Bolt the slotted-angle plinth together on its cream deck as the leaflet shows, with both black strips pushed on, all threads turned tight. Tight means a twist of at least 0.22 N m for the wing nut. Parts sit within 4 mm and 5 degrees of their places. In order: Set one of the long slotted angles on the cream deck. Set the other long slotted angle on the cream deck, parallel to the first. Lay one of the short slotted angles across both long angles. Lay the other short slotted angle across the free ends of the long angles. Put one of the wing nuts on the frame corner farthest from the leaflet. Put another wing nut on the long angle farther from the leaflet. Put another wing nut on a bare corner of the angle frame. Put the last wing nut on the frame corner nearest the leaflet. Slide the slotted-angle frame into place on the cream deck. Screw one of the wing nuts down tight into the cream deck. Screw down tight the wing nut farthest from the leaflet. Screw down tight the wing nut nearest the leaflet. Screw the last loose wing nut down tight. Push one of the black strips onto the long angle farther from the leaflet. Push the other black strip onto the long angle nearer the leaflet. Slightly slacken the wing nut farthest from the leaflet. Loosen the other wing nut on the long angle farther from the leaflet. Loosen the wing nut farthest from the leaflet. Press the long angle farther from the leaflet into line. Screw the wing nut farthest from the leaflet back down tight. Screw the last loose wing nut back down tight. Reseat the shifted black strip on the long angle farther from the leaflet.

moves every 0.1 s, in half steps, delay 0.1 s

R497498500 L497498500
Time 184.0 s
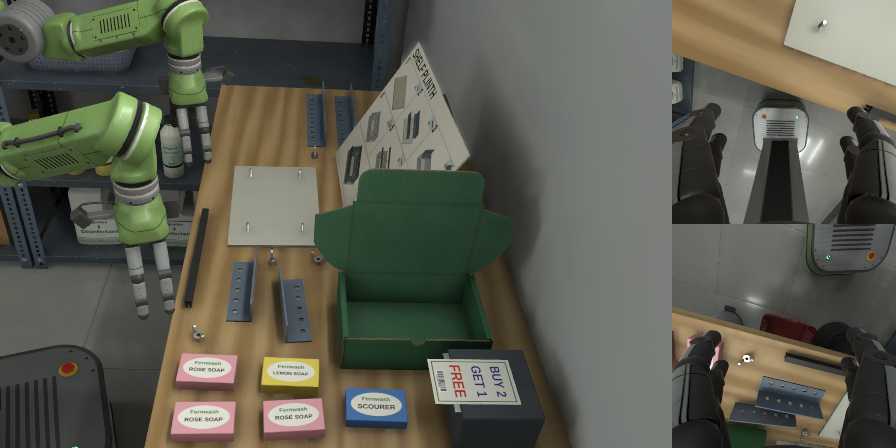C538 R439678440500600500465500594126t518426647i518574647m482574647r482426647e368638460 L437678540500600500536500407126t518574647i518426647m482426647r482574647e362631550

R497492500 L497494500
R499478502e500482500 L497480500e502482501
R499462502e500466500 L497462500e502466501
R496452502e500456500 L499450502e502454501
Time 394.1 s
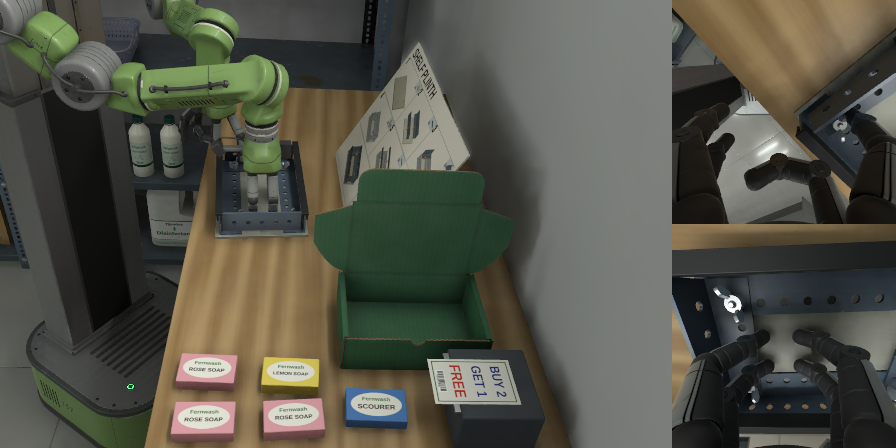C538 R475695513501600499487501599022t519479645i518517645m482518645r482481645e399638522 L444690555494600504579508439118t518569646i518435647m482435647r482478598e414635620

Rt500499501 L468502482
L483498463
L496498456
L516498457
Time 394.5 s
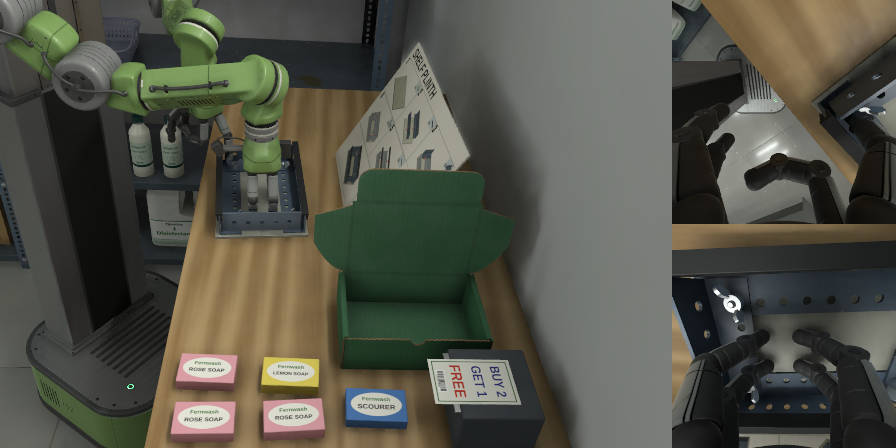C538 R475695513501600499487501599022t519478645i518517645m482518645r482481645e399638522 L438691553494600505579508439114t519565647i518435647m482435647r482478598e415636621

Rt500500501r500498501 L527500466
Rm500503501 L523500480
L513500493
Rm500503501 L506500499
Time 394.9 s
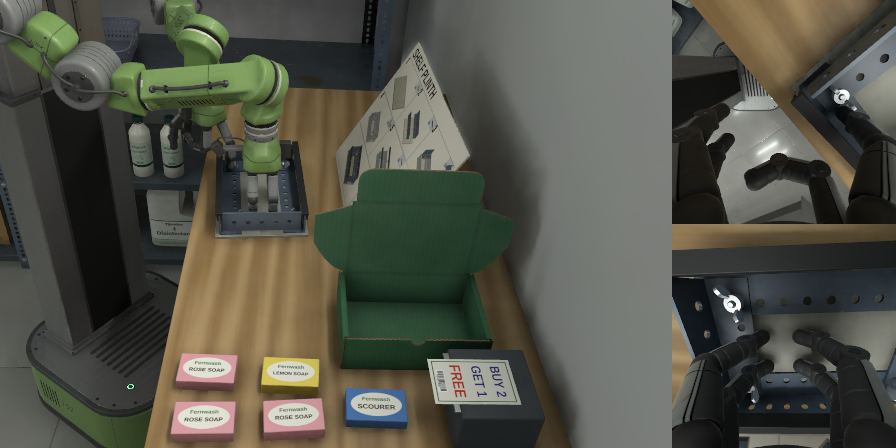C538 R475695513501600499487501599022t519478645i518517645m482518645r482481645e399638522 L441690547493600505579508439111t518562647i518435647m482435647r482478598e418637614

hold
Rm500504501
L496498502
L491494505
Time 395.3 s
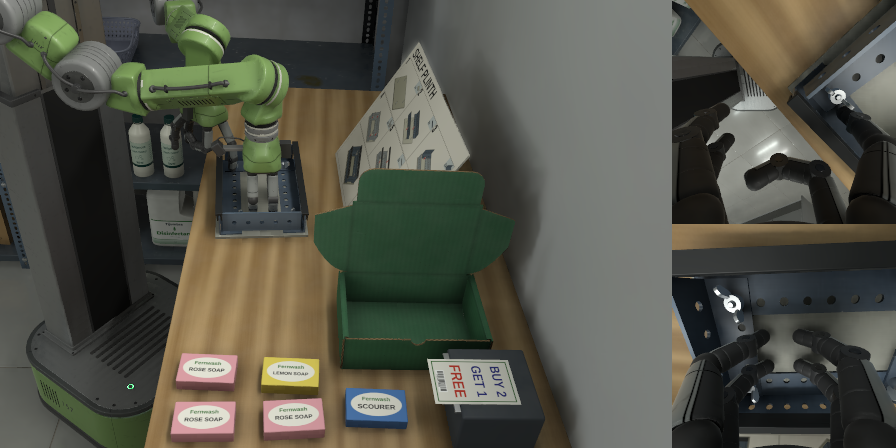C538 R475695513501600499487501599022t519478645i518517645m482518645r482481645e399638522 L442690546493600505579508439112t518563647i518435647m482435647r482478598e418637614

L492482504
R492522504 L496468502
R492504504 L500452500
R492482504 L501444498
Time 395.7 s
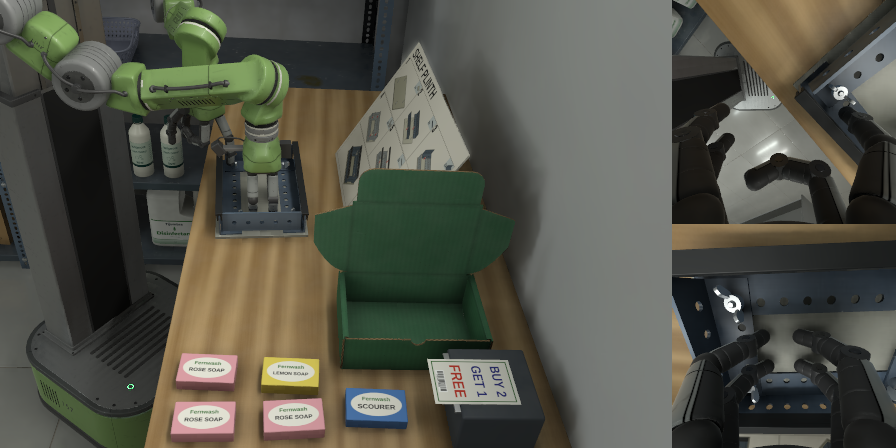C538 R475695513501600499487501599022t519478645i518517645m482519645r482481645e399638522 L440686547493600505579508439114t518565647i518435647m482435647r482478598e417635615

R494450501 L501450498
R497426500t500499501i500503501m500502501r500498501 L497462500
R496432502t500499500i500502500 L496480502
R496448502
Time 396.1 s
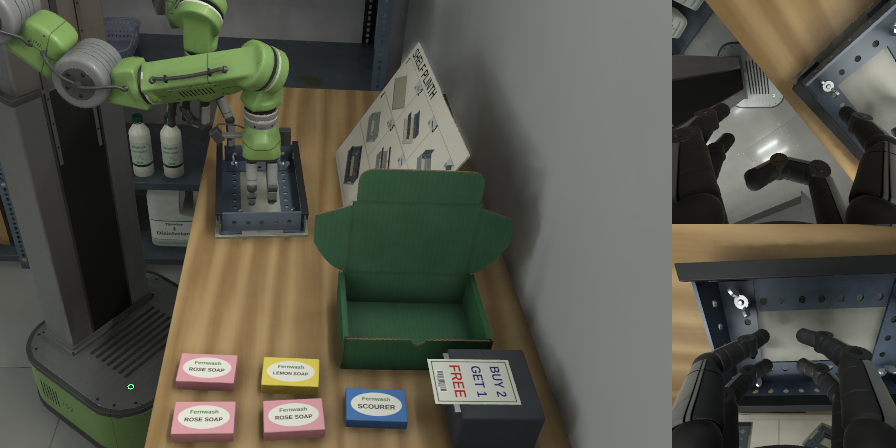C538 R475686513500600500487500599027t519478647i518521647m482522646r482479646e399636522 L441676547493600505579508439114t518565647i518435647m482435647r482478598e418630614

R497472500r500499500
hold
hold
hold
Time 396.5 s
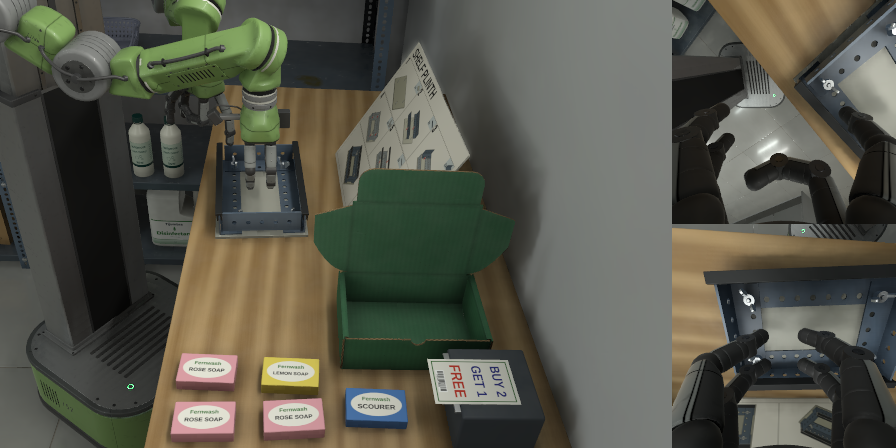C538 R474679513500600500487500599029t519477646i518523646m482523647r482477647e400633522 L441676547493600505579508439114t518565647i518435647m482435647r482478598e418630614

hold
hold
R496498502 L495498503
R495498503 L492498504
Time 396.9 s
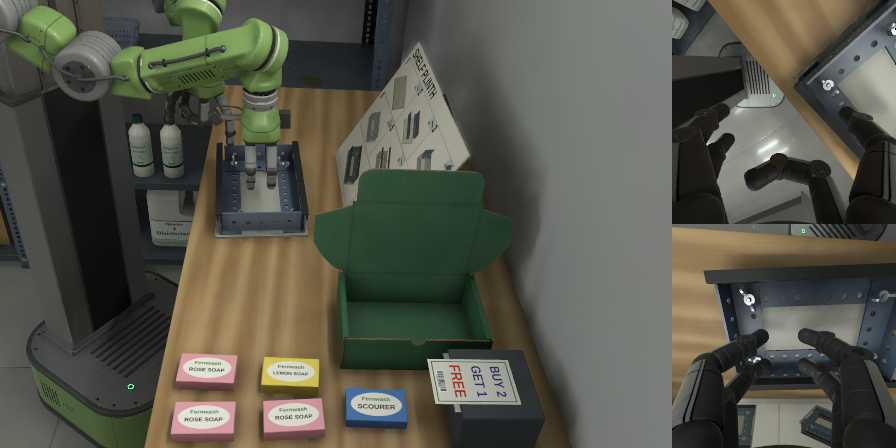C538 R474679513500600500488500599029t519477646i518523646m482523647r482477647e400633522 L441676547493600505579508439114t518565647i518435647m482435647r482478598e418630614

hold
hold
R497498498500502500500t500499500i500501500m500501500r500499500 L500500500r500501505
R489496488500514500500t500494500i500507500m500507500r500494500 L507500498500494500500t500494500i500505500m500505500r500536545
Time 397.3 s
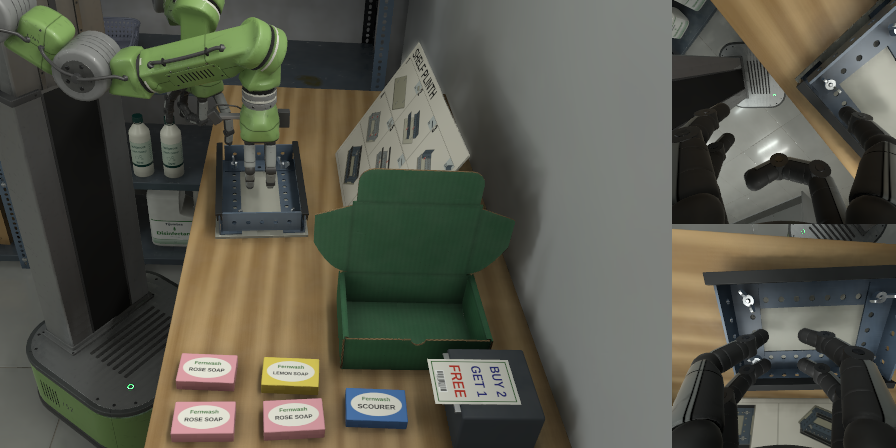C538 R474679514500600500488500599029t519477646i518523646m482523647r482477647e399633522 L440675547493600505579508439114t518565647i518435647m482435647r482478598e418630614

R477490474497526500500t500488500i500512500m500512500r500488500 L515500494501488498500t500489500i500511500m500511500r500545548
R464486456496542502500t500484500i500516500m500516500r500484500 L519500492501486498500t500489500i500511500m500511500
R453482440495556503500t500483500i500518500m500518500r500482500 L520500491501486498500t500492500i500511500m500511500
R445478431492566504500t500483500i500519500m500518500r500481500 L524502489500482497500t500494500i500511500m500511500
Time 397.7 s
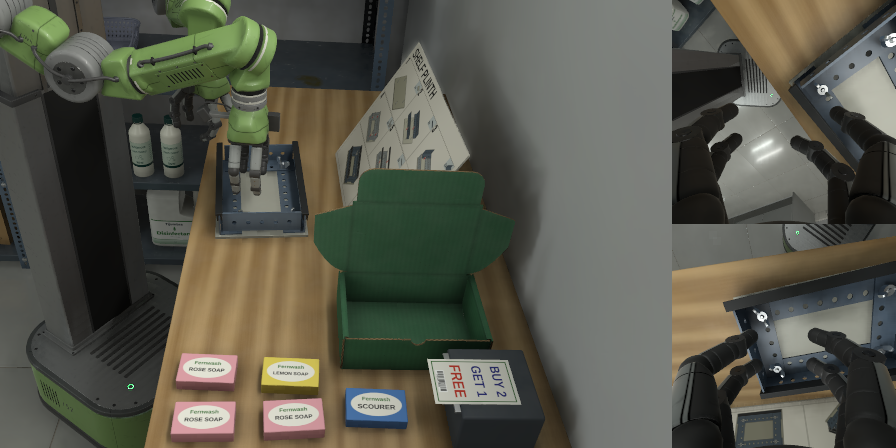C538 R469677507499600499511501599057t519463646i518536647m482536647r482464647e396634521 L444676546493600505583508446093t518554647i518445647m482445647r482519645e418630612

R444478430490568503500t500482500i500519500m500519500r500481500 L531502487500478497500t500491500i500511500m500511500
R450492437490560503500t500483500i500519499m500519499r500481499 L537502486500474497500t500488500i500511500m500511500
R460510450493548502500t500486500i500515499m500515499r500485499 L542502485501472496500t500487500i500511500m500511500
R475526470496530502500t500491500i500509500 L544502484499470494500t500489500i500512500m500512500
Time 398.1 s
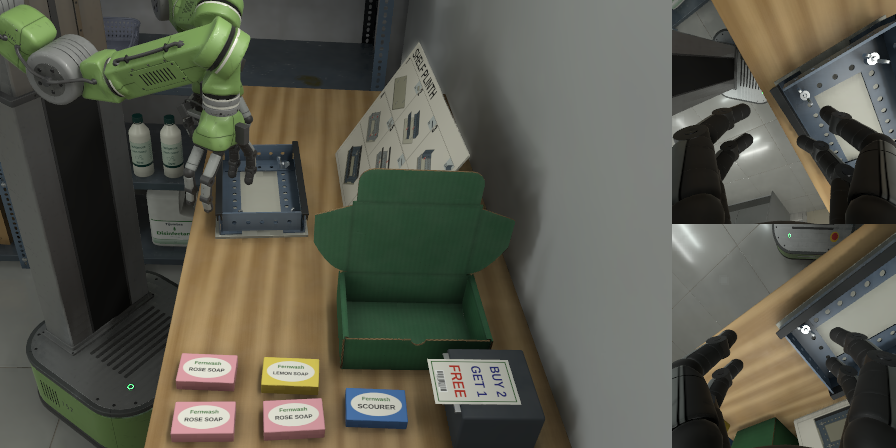C538 R458674493496600494553507584102t519441647i518559647m482559647r482441647e391634519 L451676543494600504592507460068t518543647i518458647m482458647r482523647e420631608

R490530487 L544504484499468494500t500488500i500512500m500512500
R497520498499504502500m500502500 L544506484498468496500t500488500i500512500m500512500
R499506502 L544508484498468496500t500498499i500502499m500502499r500498499
L544510484498468496500t500492498i500513497m500513497r500488497
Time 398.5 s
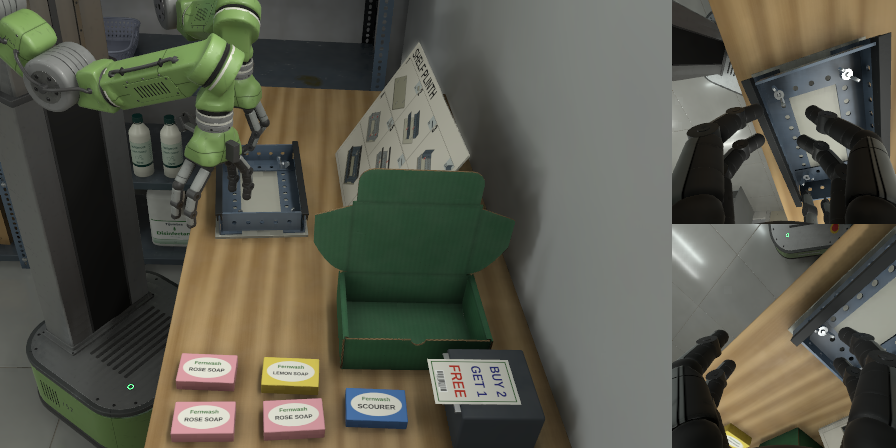C538 R456679490495600493562509578115t519434647i518565647m482565646r482435646e389637518 L461677539496600503598505483040t518528647i518472647m482472647r482523647e424633602

L540512486498470496500t500497500i500503500m500503500r500500501
L530520488498476496500i500504500m500504500r500503501
L520530491498480496500t500497500i500504500m500504500r500499500
L516536492498482496500t500489497i500517495m500517495r500486495
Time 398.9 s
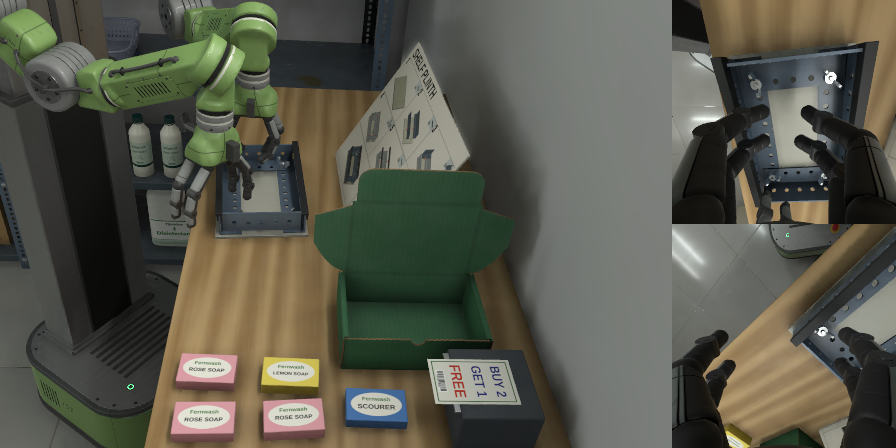C538 R456679490495600493562509578115t519434647i518565647m482566646r482435646e389637518 L468680536497600501600503501032t518525646i518477646m482477646r482520646e427636597

L515534494498484496500t500499500i500499500m500499500r500502500
L510530497
L503526500498496499500i500491503
L500524500m500496501
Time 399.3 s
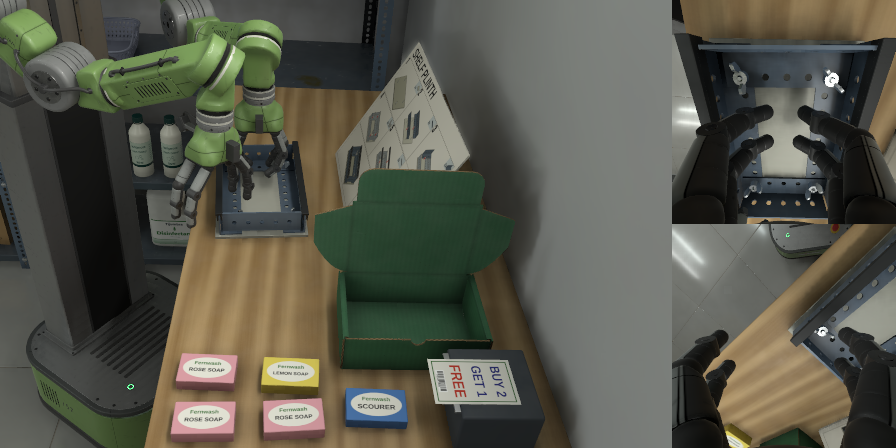C538 R456679490494600493562509578115t519434647i518565647m482566646r482435646e389637518 L472689534499600500599500512027t518522646i518479646m482479646r482520646e428640596

L499522502
L499518502
L497514500
L499512502
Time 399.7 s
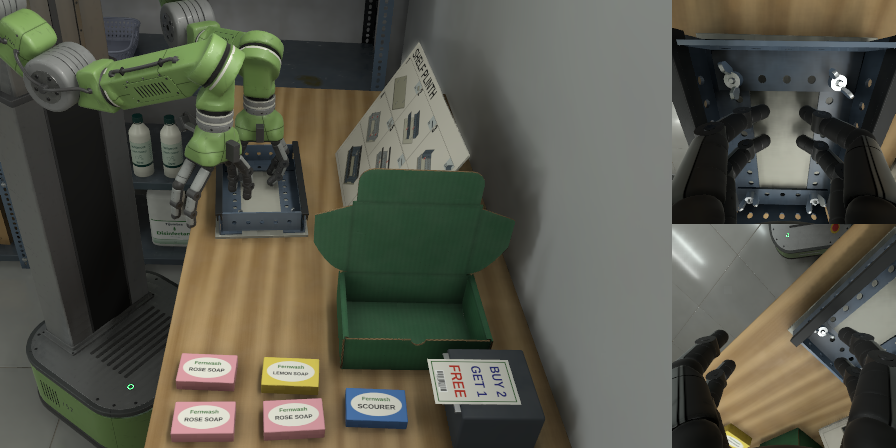C538 R456679490495600493562509578115t519434647i518565647m482566646r482435646e389637518 L472693534499600500599501512030t518523646i518477647m482477646r482522646e428642597

L499510502
L499508502
L499512502
L499514502
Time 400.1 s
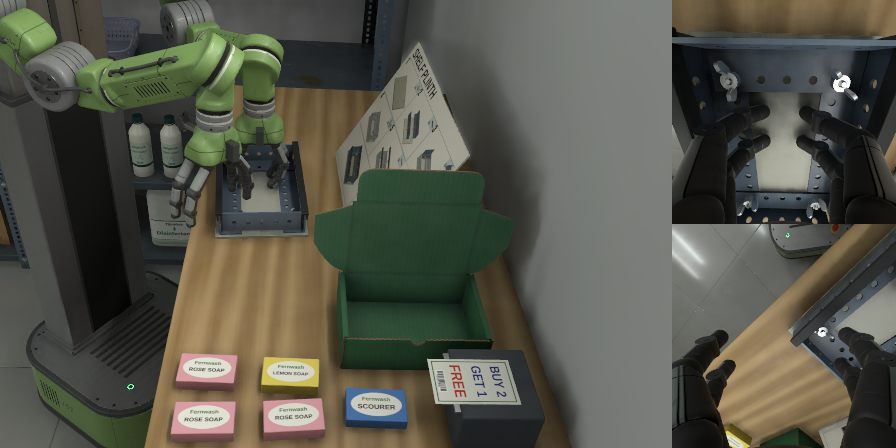C538 R456679490495600493562509578115t519434647i518565647m482566646r482435646e389637518 L472694534500600500599500512030t518523646i518477646m482477646r482522646e428642597

L499518502r500501500
L499522502r500501501
L499526502m500500501
hold
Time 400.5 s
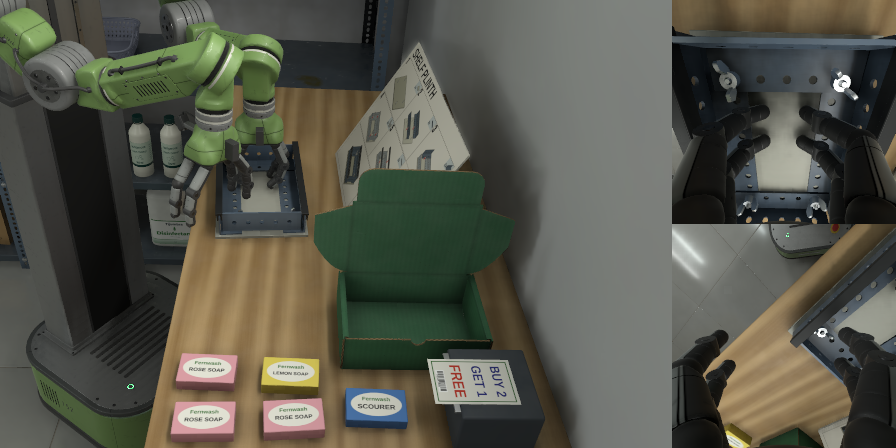C538 R455679490495600493562509578115t519434647i518565647m482566646r482435646e389637518 L472694534500600500599500513030t519523646i518477646m482477646r482522646e428642596

L498526503t500497499i500506499m500506499r500495499
R502502497 Lt500494499i500510498m500510498r500491498
hold
hold
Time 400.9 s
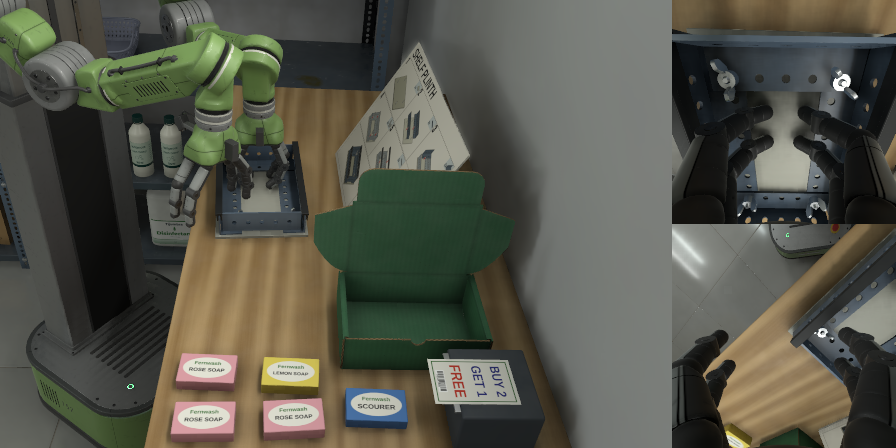C538 R455679490495600493562509578115t519434647i518565647m482566646r482435646e389637518 L472695534501600499599499513021t519520645i518483644m482483645r482517645e428643596

Li500501500m500501500r500499500
R501500498 Lt499500501i500497501m500497501r500503501
Lt499501502i500495502m500495502r500504502
R501500498 Lt500502502m500494502r500505502
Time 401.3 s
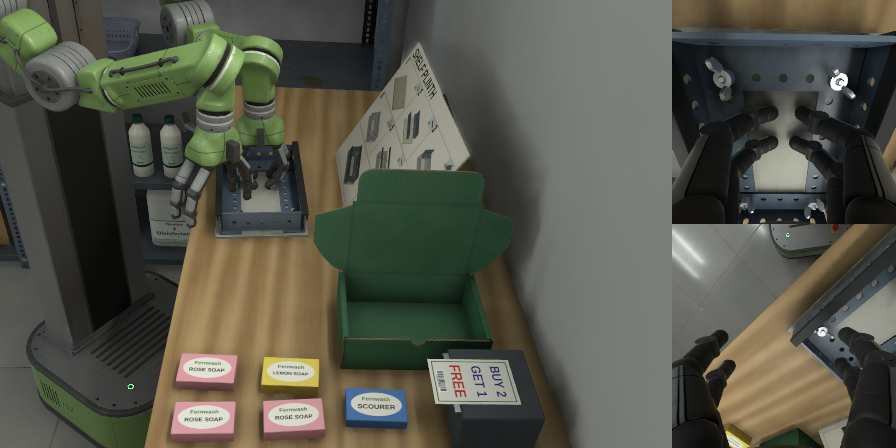C538 R456679490495600493562509578115t519434647i518565647m482566646r482435646e389637518 L473695534502600500599498513016t519518644i518486644m482486644r482514644e428643596

Lt500503502i500494502r500506502
Li500494502m500494502r500506502
Li500493502m500494502r500506502
Rm500488502 Lt500503502m500494502r500506502
Rm500483503 Lm500494502
Rm500483502 Lm500494502r500506502
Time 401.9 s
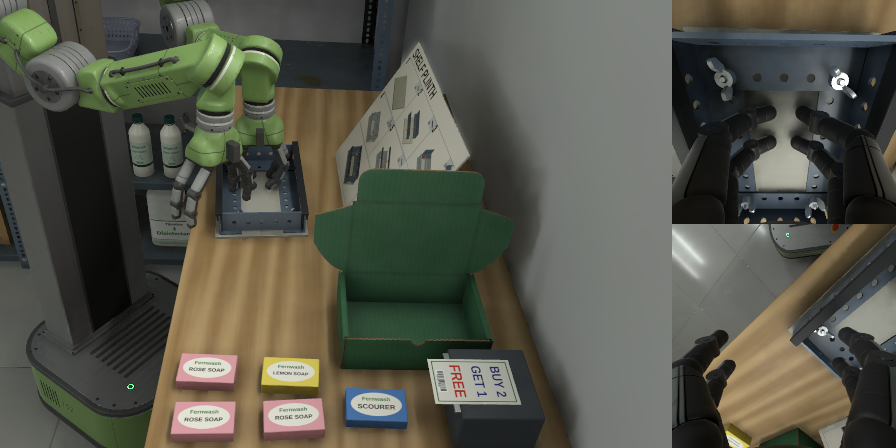C538 R456679490495600493562509578115t519434647i518565647m482560647r482435646e389637518 L472695534502600500599498512019t519519645i518484644m482484644r482516645e428643596

Rm500483501
Rm500483500
Rm500483499
Rm500483498 Li500494502
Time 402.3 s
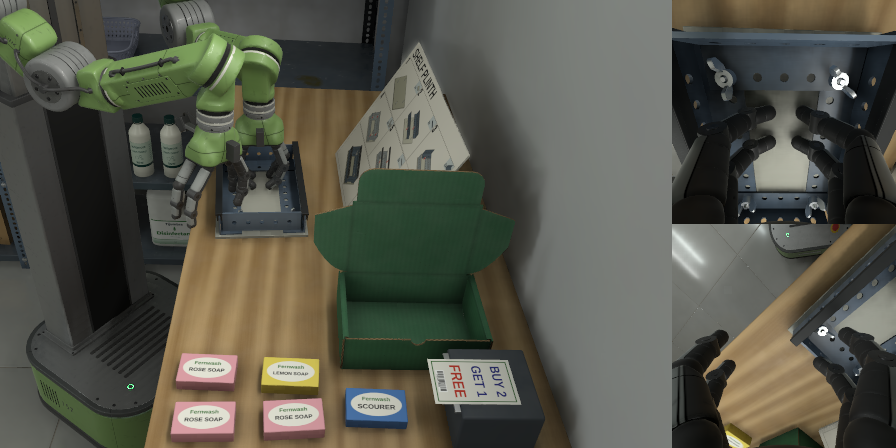C538 R456679490495600493562509578115t519434647i518565647m482542649r482435646e389637518 L472695534502600500599499512019t519519645i518484644m482484644r482517645e428643596

Rm500484497
Rm500484496
Rm500484495
Rm500485495
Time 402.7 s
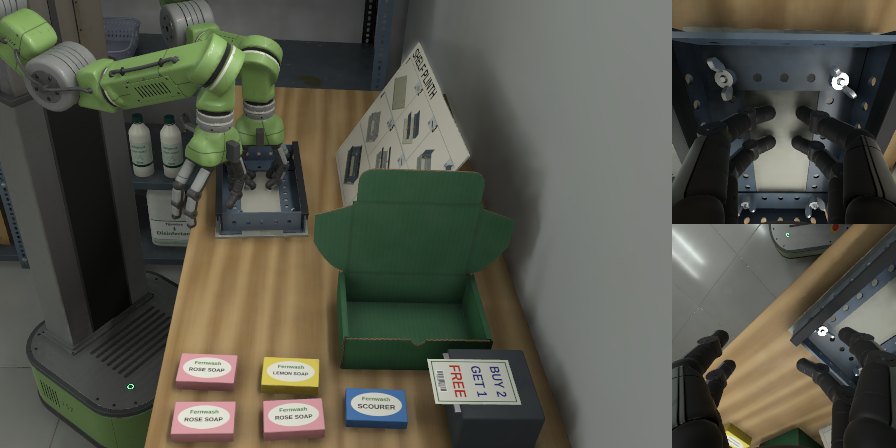C538 R456679490495600493562509578115t519434647i518565647m482519645r482435646e389637518 L472695534501600500599499512020t519519645i518483644m482483644r482517645e428643596

Rm500485494
Rm500486493
R510506490m500486492
R526520474500498500500m500487492
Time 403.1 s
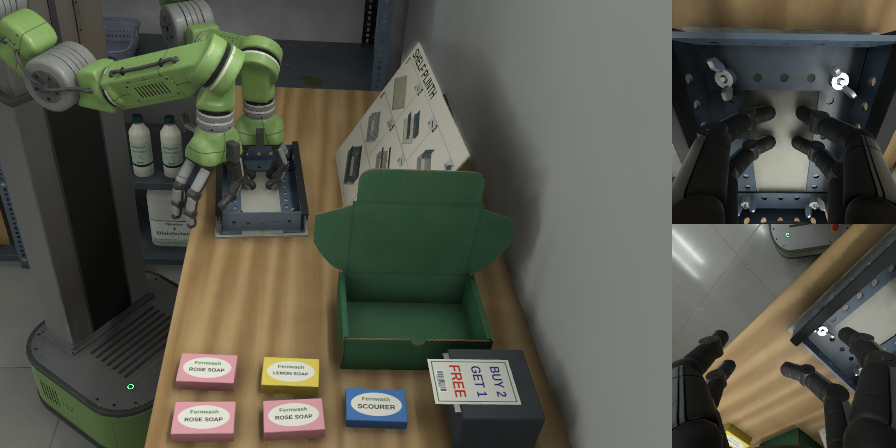C538 R456679490495600493562509578115t519434647i518565647m482501638r482435646e389637518 L472695534501600500599499512020t519519645i518483644m482483644r482517645e428643596

R532532467m500488491
R527542473m500488490
R515542484m500489490
R505536494m500490490
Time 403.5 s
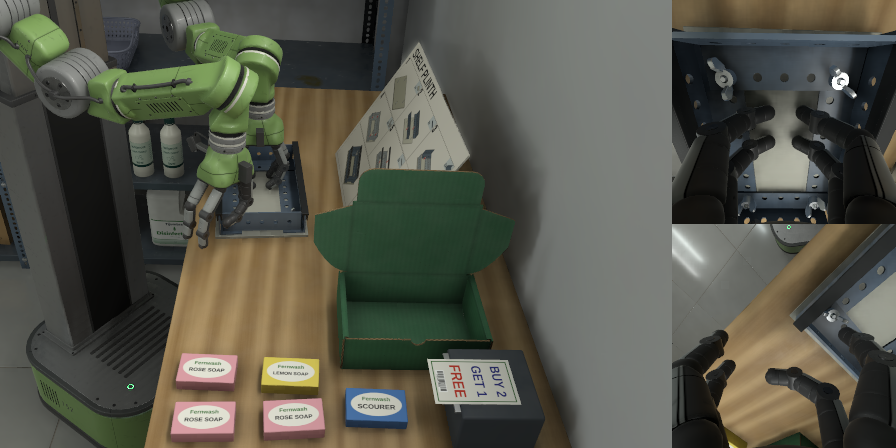C538 R462686484494600493561509579115t519434647i518565647m482486627r482435646e395639515 L472695534501600500599499512020t519519645i518483644m482483644r482517645e428643596

R499522507m500493491
R495510522m500496493
R485502529m500498494
R470500525m500499495
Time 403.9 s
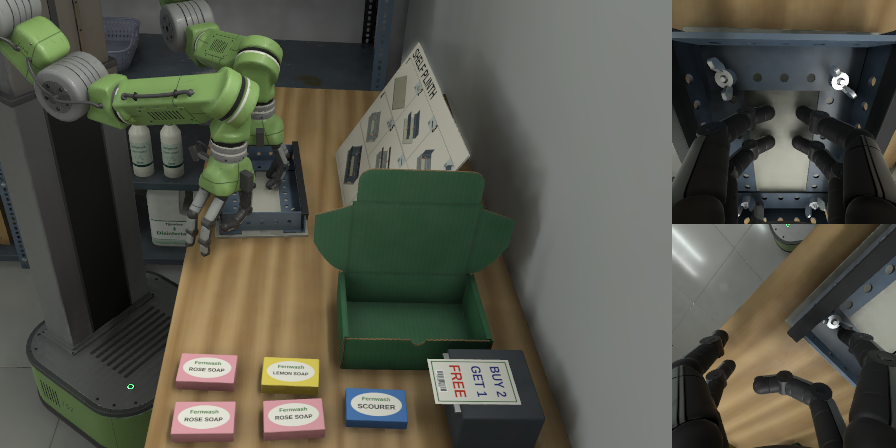C538 R462690485495600493561509579114t519434647i518564647m482478617r482435646e394641516 L472695534501600500599499512020t519519645i518483644m482483644r482517645e428643596

R458500510m500499495
R456500491m500500495
R464502474m500500495
R482502465m500500495
